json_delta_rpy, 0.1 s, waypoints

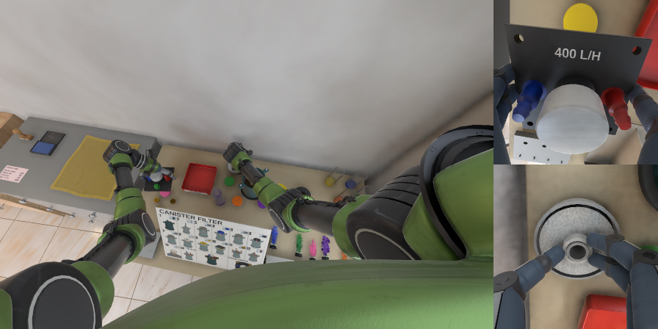R 584 -81 38, 1 0 -100, -98 17 -1, 23, tips 0 -20 145, 12 19 146, -12 20 146. L 562 286 111, 0 0 -100, -26 -97 0, 113, tips 0 64 146, 12 -66 147, -12 -66 147. Base. Head -14 63. Camera 95 -14 984, 44 -11 -89, -25 -97 0

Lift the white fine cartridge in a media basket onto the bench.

{"right": {"position": {"x": -0.5, "y": -1.9, "z": 0.0}, "rotation": {"roll": 0.0, "pitch": 0.1, "yaw": 0.0}, "grip": 0.21, "thumb": {"thumb_x": 0.0, "thumb_y": -1.6, "thumb_z": 0.0}, "index": {"index_x": 0.0, "index_y": 1.9, "index_z": 0.1}, "middle": {"middle_x": 0.0, "middle_y": 2.2, "middle_z": 0.1}}, "left": {"position": {"x": -0.6, "y": -0.4, "z": 1.5}, "rotation": {"roll": -0.1, "pitch": -0.1, "yaw": -0.4}, "grip": 0.78, "thumb": {"thumb_x": 0.0, "thumb_y": -43.9, "thumb_z": -0.1}, "index": {"index_x": 0.0, "index_y": 36.9, "index_z": 2.1}, "middle": {"middle_x": 0.0, "middle_y": 38.0, "middle_z": 2.0}}, "base": {"forward": -0.2, "left": 0.0, "turn_left": 0.0}, "head": {"pan": 0.1, "tilt": 0.0}}
